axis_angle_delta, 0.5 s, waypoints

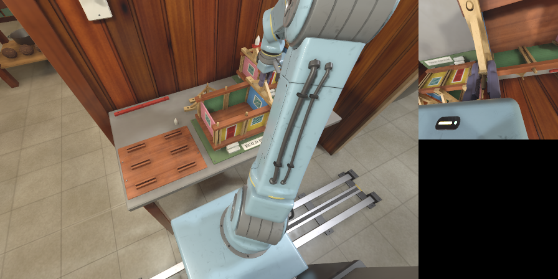R 426 -251 189, 0 0 -100, 0 100 0, 13. Base. Camera 6 154 611, 53 -24 -81, -42 -91 0

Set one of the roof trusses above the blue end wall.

position: 0.0 0.0 -0.1; rotation: -0.01 -0.39 -0.92 0.3; gripper: 2.8
base: 0.0 0.1 0.0
